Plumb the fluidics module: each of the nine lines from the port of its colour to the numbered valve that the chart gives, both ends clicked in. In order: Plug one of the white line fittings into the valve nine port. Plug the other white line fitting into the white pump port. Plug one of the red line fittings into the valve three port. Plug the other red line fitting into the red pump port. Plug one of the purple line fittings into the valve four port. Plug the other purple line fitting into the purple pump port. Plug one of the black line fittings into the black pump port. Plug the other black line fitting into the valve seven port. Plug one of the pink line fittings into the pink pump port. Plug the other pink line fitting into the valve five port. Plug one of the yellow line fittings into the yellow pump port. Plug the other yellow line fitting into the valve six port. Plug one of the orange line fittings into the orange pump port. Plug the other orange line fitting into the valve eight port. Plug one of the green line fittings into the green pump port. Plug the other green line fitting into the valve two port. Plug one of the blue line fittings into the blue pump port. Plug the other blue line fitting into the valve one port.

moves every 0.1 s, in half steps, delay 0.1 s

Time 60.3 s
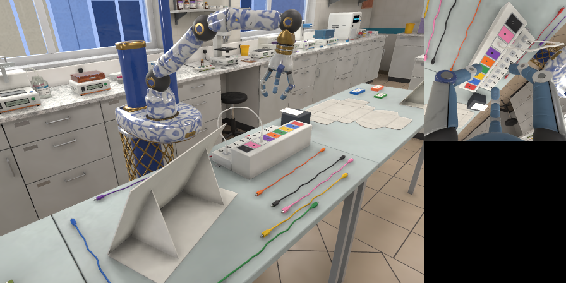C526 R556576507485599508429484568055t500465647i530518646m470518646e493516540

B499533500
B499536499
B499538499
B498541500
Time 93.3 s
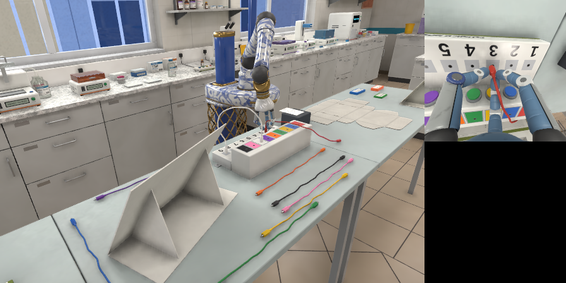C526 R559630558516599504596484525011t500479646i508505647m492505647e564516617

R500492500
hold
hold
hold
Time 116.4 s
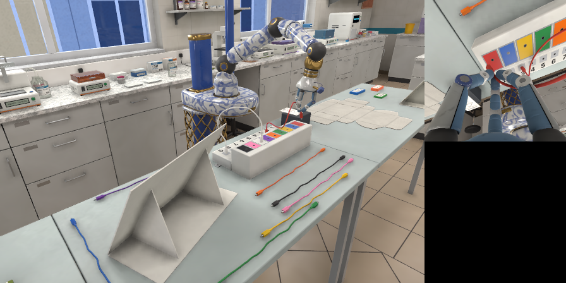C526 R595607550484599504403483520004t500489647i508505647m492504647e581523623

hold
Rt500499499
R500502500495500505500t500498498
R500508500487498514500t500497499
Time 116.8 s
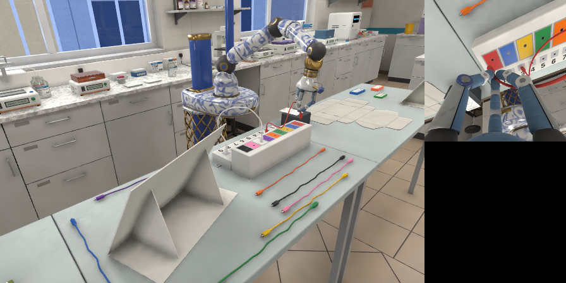C526 R595607550484599504403483520004t500489647i508505647m492505647e581523623

R502514500482498519500t500499500
R502516500479498522500t500501501
R500512500482498519500
R500506500t500502500
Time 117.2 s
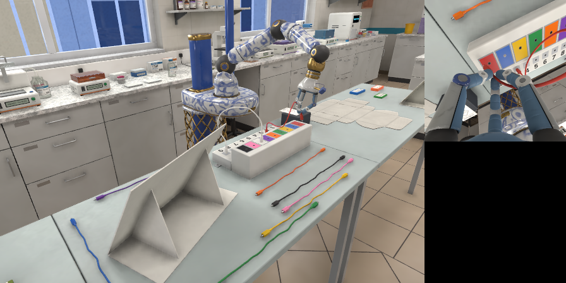C526 R595609550472596492406474521005t500487646i508505647m492504647e586527629

Rt500503500
R500500500498500500500
hold
Rt500501499
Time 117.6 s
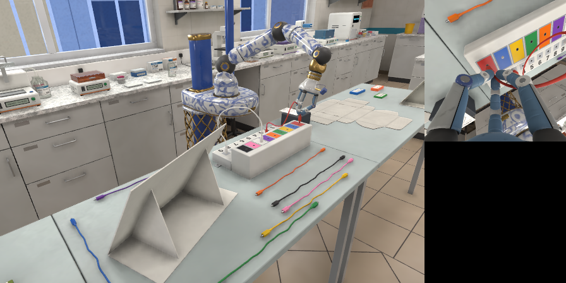C526 R595610549468594488407471522004t500489647i508505647m493505647e587529631

hold
Rt500499498
Rt500499498
Rt500499498
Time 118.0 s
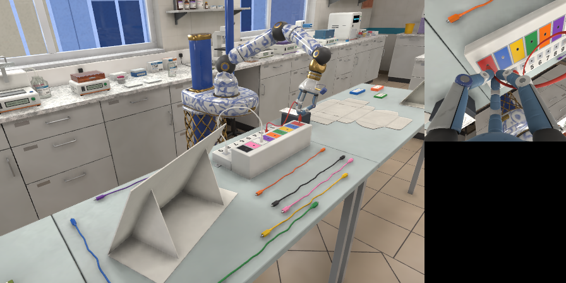C526 R595610550468594488407471522004t500488647i508505647m492505647e587529631

Rt500500501
hold
hold
Rt500501501
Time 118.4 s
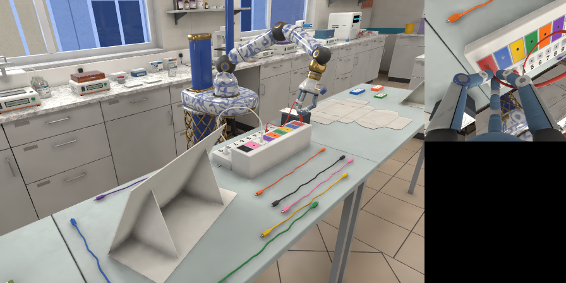C526 R595610550468594488407471522004t500488646i508505647m492504647e587529631

Rt500502501
hold
Rt500501500
Rt500500499
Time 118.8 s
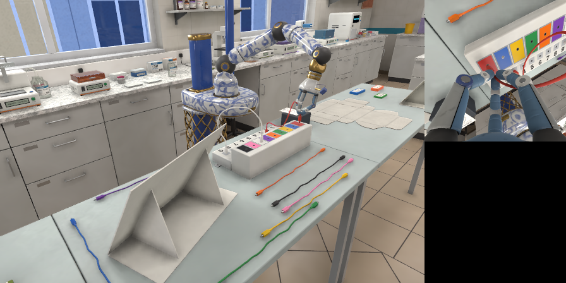C526 R595610550468594488407471522003t500489647i508505647m492505647e587529631

Rt500498498
R500498500498500502500t500497498
R500498500493498503500t500499499
R500498500491498502500t500500501
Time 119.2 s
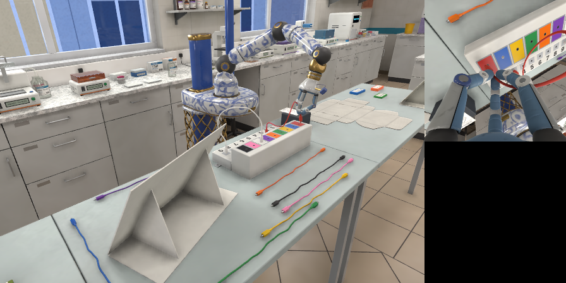C526 R595610550468594487407471522005t500488646i508505647m492504647e588529632

Rt500501501
hold
R500500500
Rt500501501
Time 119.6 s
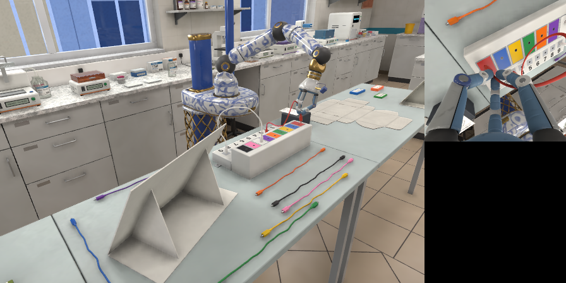C526 R595609550467593483407471522004t500488646i508505647m492504647e588529634

Rt500502501
hold
hold
Rt500500499
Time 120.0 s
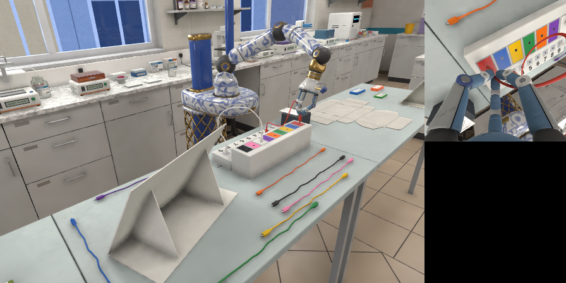C526 R595609550467593483407471522004t500489647i508505647m492505647e588529634

Rt500499498
R500500500501500506500t500498498
R500500500502502513500t500499499
R502502498503502515500t500500501
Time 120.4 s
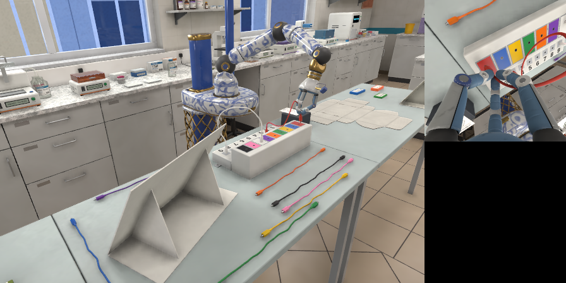C526 R595609550465592483407469522004t500488646i508505647m492505647e588530634

R500502498505502515500
R500500498502502511500
R500500500t500501500
hold
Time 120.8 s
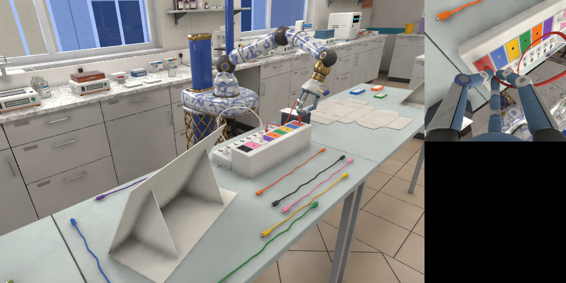C526 R595610549456589486411460523004t500488647i508505647m492505647e591535631

Rt500501500
hold
Rt500501500
hold
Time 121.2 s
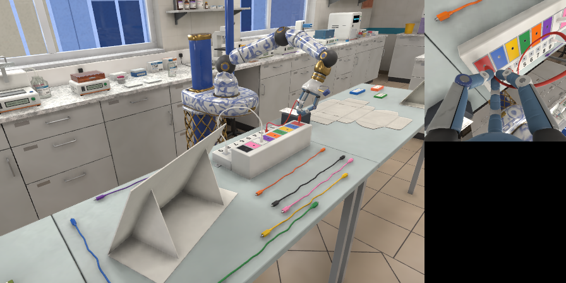C526 R595610549456589486411460523004t500489647i508505647m492505647e591535631

hold
hold
R500502500498500498500t500500499
R498506502t500499499
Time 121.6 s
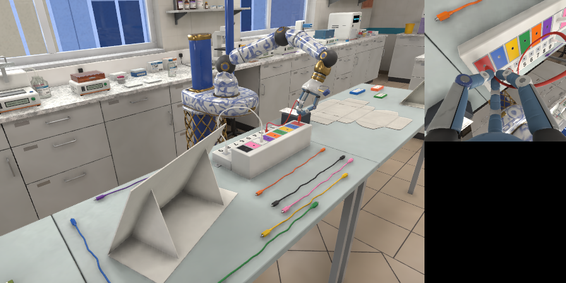C526 R595610549456589486411460523004t500489647i508505647m492505647e591535631

R495510505
R495512505
R497510504t500500501
R498508502503500495500t500501501
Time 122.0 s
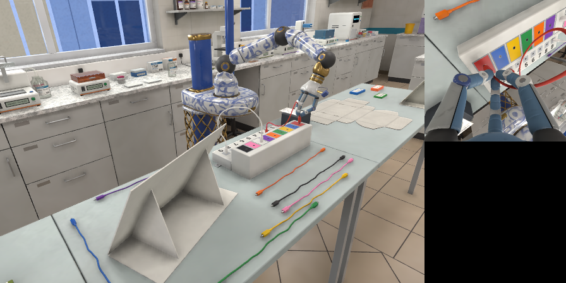C526 R594612550457589485411461523004t500488646i508505647m493505647e591535632

R498508500509500487500t500502502
R496508497511500484500t500502501m500498500
R497510495509500484500m501496499
R499510496509502484500t500501499i499498499m501494499
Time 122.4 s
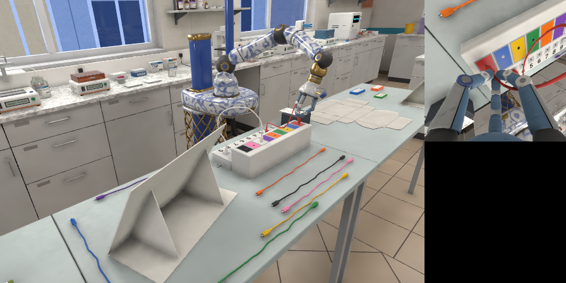C526 R594613550465593490408467521004t500489648i508506647m492506647e589532630

R496510497511502484500t500499498i498497498m502493498
R496512497511502484500t500496499i496495498m504492497
R496512497509500484500t500494500i495494497m507493496
R498510498506500489500
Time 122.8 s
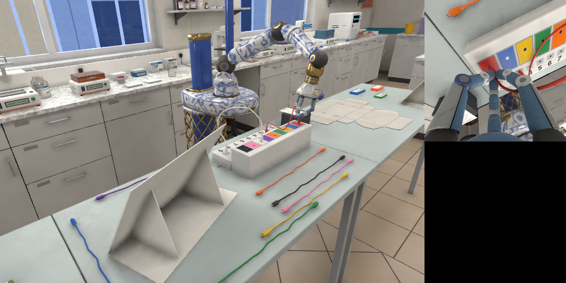C526 R594614550475597497405477520003t500490645i508504647m491502647e586528626

Rt500499503i498501500m503503500
Rt500504501i497504499m504507499
Rt500504502i495505499
Rt500503502i493503498m505505498
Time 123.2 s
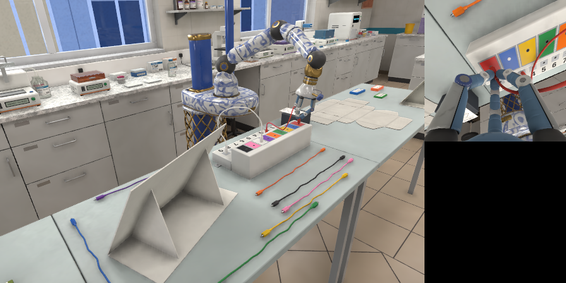C526 R594615550479598499404479520004t500491646i509506648m492506647e584527624

Rt500499502i491498496m507501497
Rt500494502i492494495m509497496
R498504500t500498500i498494498m501495498
R500504500t500510495i488489492m511490492
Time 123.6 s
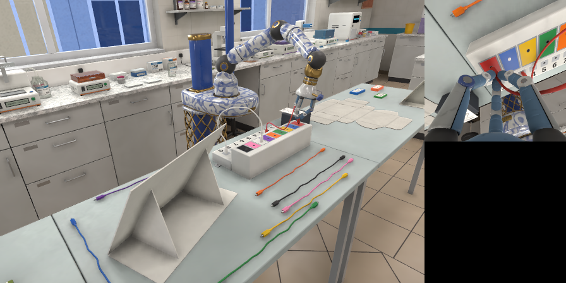C526 R594615550479598499404480520006t500490648i508508648m491508647e584527624

R502506500t500520490i479485485m520487486
R500510500t500524486i474483479m526484480
R500516500
R498522500
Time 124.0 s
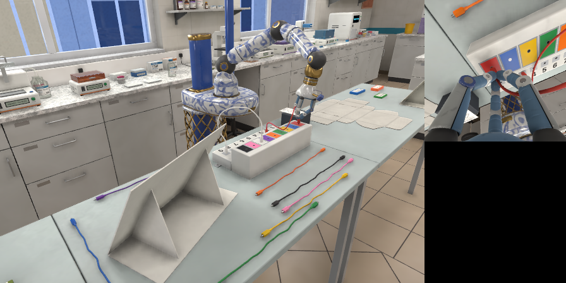C526 R594616550479598499404480520001t500495645i507506647m491506647e584527624

R498526500
R498526500t500518489
Rt500516491i477485483m523485483
Rt500511494i481490488m518487488
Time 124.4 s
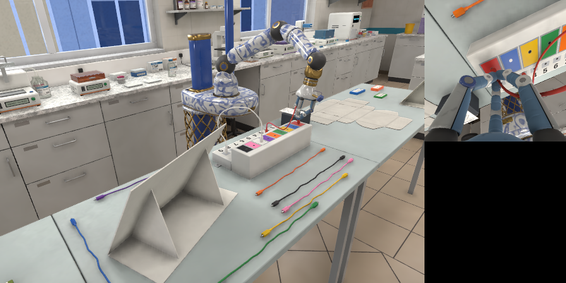C526 R594616550479598498404480520000t500497644i508504646m491508646e585528624

R498524502t500507497i486492492m513489492
Rt500502500i492496496m508492496
hold
R500526500m508492496
R500530500t500503499
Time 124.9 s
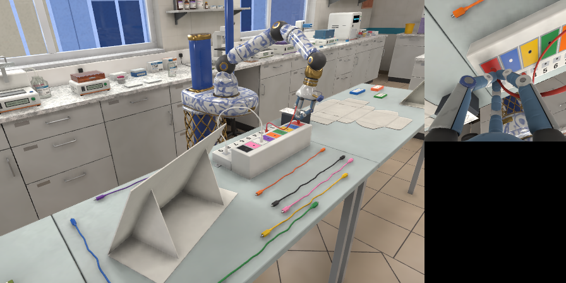C526 R594616550479598498404480520001t500496645i508504647m491509647e585528624

R500532500
R500532500
hold
hold
R498512500
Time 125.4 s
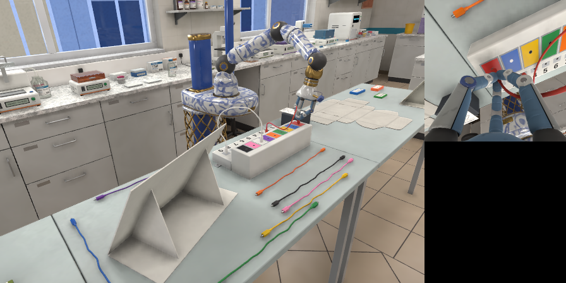C526 R595617550479598498404479520001t500497644i508505646m491510647e585528623

R498496500
R498494500
hold
Rt500504498i491496495m510493494
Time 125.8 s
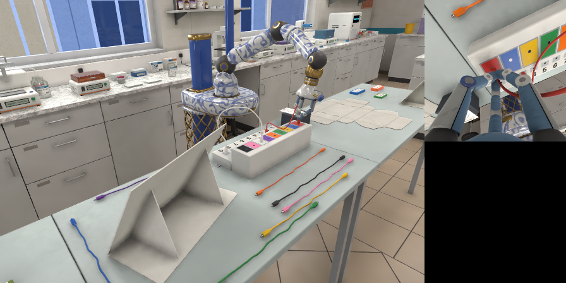C526 R595616550479598499404479520001t500496646i508503647m490507648e584528624

R500500500t500505497i489496494m511492493
Rt500506497i488495494m512492493
Rt500507496i487495493m513491492
Rt500508496i486494492m514491491
R502502500t500509495i485494491m516490490
Ri484493490
Rt500510494i483493489m517489489
Ri482492488m519488488
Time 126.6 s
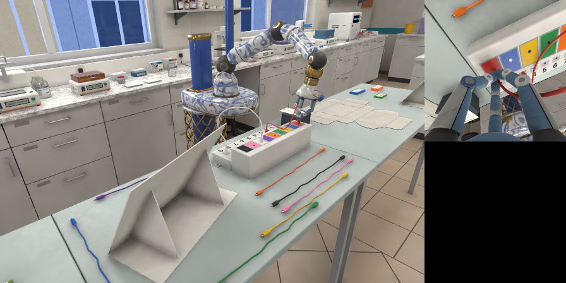C526 R595616550479598499404479520000t500496645i508503647m490506647e584528624

Rt500511493i481491487m520488487
R500500502t500512493i480491486m520488486
R500498502t500513492i479490485m521487485
R500498500i478490484m522487484
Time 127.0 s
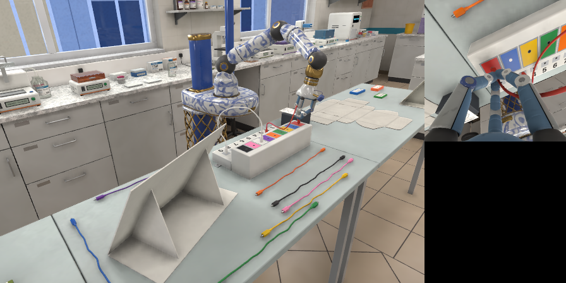C526 R595616550479598499404479520000t500497645i508502647m491506647e584528624

Rt500512493i479490486m521488486
Rt500514491i477489484m523487484
Rt500509495i483493490m517491490
Ri483493489
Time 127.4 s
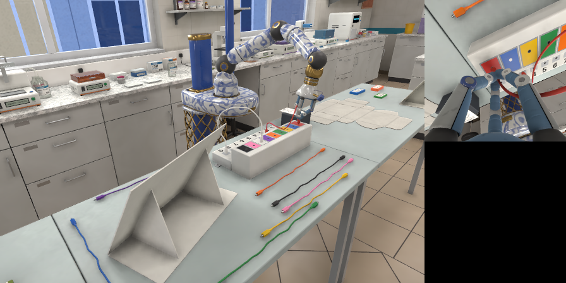C526 R595615550479598499404479520000t500497645i508502647m491505647e584527624

Rt500494499i503502500m500499500
Ri504502500
Rt500494499i505503500
R500500500t500493500i503504500
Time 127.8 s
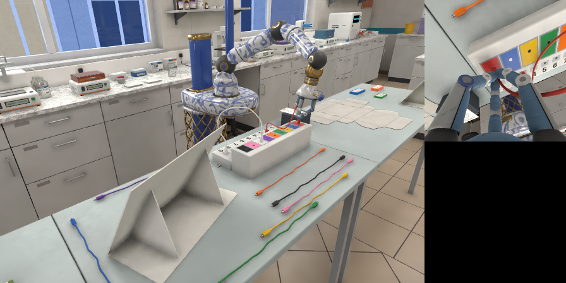C526 R595615550479598499404479520003t500493644i511503647m491505647e584527624

Rt500492501i500502500m501500499
Rt500494502i498499500m502500499
Ri497498500
Ri497498500
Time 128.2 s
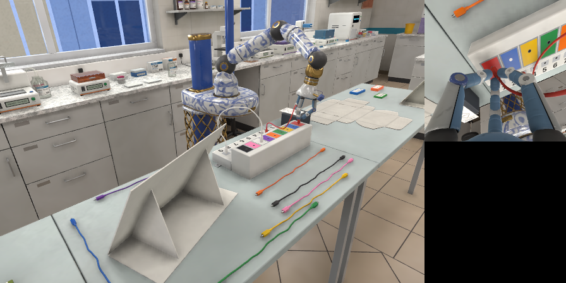C526 R595615550479598499404479520010t500484645i513505647m491505647e584527624

Ri495497499
Ri495496499
Ri494496499m501501500
Ri494497498
Ri494499497
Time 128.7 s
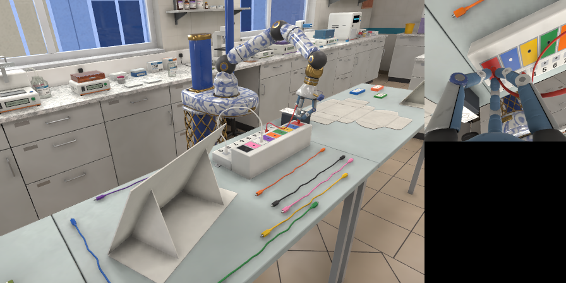C526 R595615550479598499404479520009t500484646i510502648m491505647e584527624

Ri497502498
Rt500494501i502503500m496503500
Ri504503500m496504500
Ri506503501m496503500
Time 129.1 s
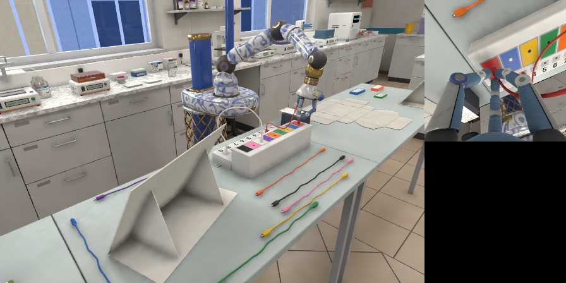C526 R595615550479598499404479520010t500482646i510503647m490506647e584527624

Rt500498500i504501501
Ri501501500m500499500
Ri499502499
hold
hold
Ri500501500
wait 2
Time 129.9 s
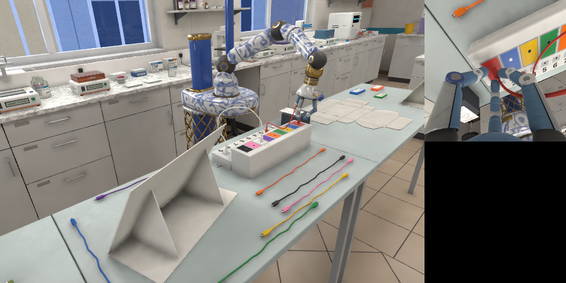C526 R595615550479598499404479520019t500477647i513507647m487508647e584527624

R496498501503500496500
R492496500505500495500
R488496500507500495500
R490496500505502495500
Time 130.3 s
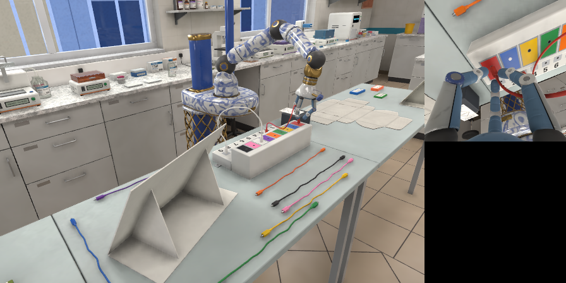C526 R594615550481598501404481519019t500477647i513507647m487508647e583526623

R494496501503502496500
hold
R500500500
hold
Rt500506501i495498500m505497500
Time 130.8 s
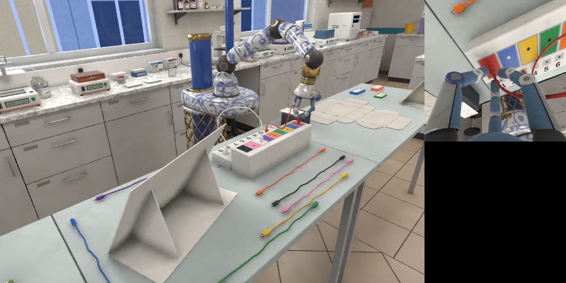C526 R593615550483598503404483520019t500477647i513507647m487508647e582525622

hold
Rt500507500i495497499m505497499
Rt500507499m503498499
Ri498499500
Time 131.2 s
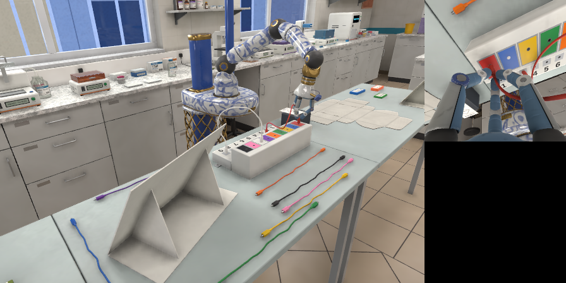C526 R593615550483598503404482520008t500484647i508505647m491505647e582525622

Rm502499500
Rt500502500i497499500m504498500
Rt500503499i496498499m505497499
Rt500504499i496498498m506497498
Ri495498497m506497496
Rt500504498i496498497m505497497
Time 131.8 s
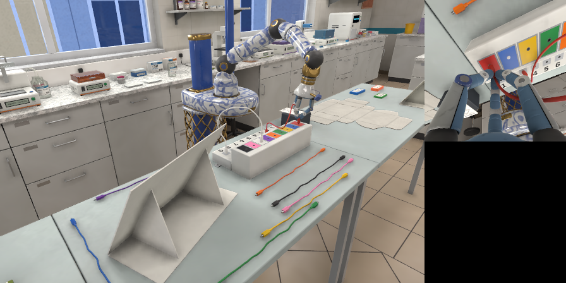C526 R593614550483598503404483520004t500488647i508504648m493504648e582525622

Rm503498497
hold
hold
R502500500
R504500499
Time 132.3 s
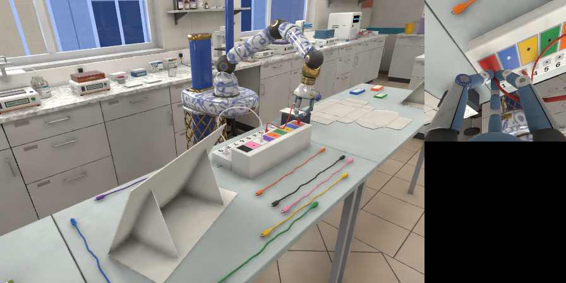C526 R593615550483598503404483520003t500489647i507504647m492505647e582525622

R506500499
R504502499
R502504500
R502506500
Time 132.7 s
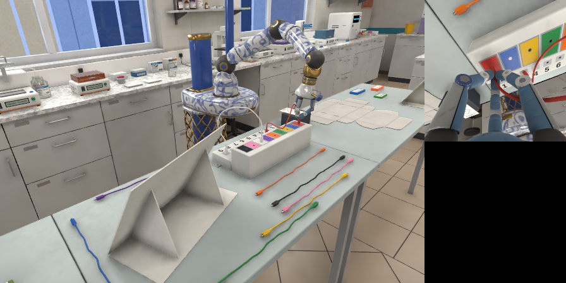C526 R594615550483598503404482520003t500489646i507504647m492505647e582526622

hold
R500506500
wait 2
R500506500t500501500i497498499m503498499
R500508500t500508496i489493493m511493493
R500514500t500514492i481488487m519489487
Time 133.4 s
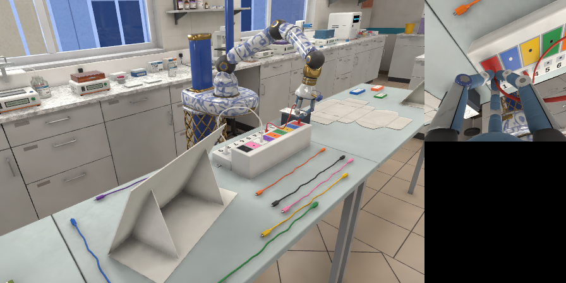C526 R594615550483598503404483520003t500489646i507505647m492505647e582526621

R500520500t500519488i475485480m525485480
R500524502t500518489m524485481
R500528502t500517490
R500524500
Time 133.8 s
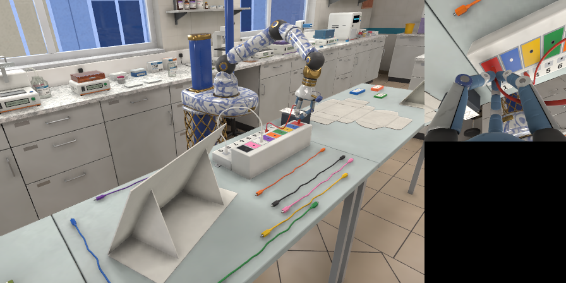C526 R594616550483599503404483520000t500492644i506505646m494506646e583527621

Ri477484481
hold
hold
R498506500t500516491i478485482m522485482
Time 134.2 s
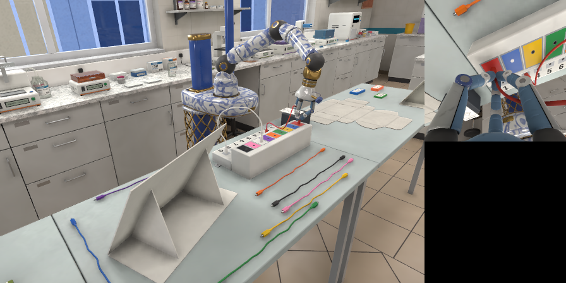C526 R594617550483599503404483520000t500492644i506505646m494506646e583527621

R498494500i478485483m521485483
R498494500t500515492i479486484m521486484
R500494502t500513493i482488487m518488487
Rt500510495i485490490m515490490
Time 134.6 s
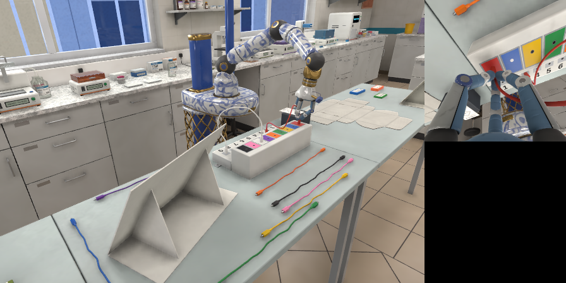C526 R594617550483598503404483520000t500491645i506505646m494505646e583527621

hold
Ri485491490
Rm515491490
R500494500
hold
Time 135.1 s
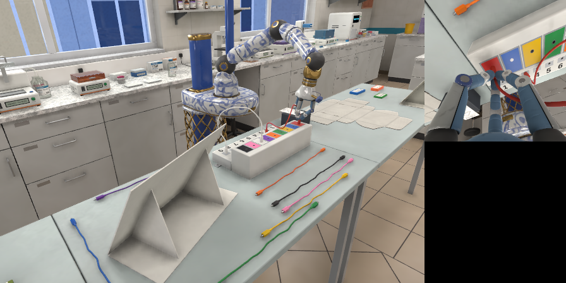C526 R594616550483598503404483520001t500490646i506504646m493504646e583526621

hold
Ri486491490m514491490
Rt500502497i494496494m505496494
Rt500487500i511506499m489506499
Rt500477501i522513501m478512501
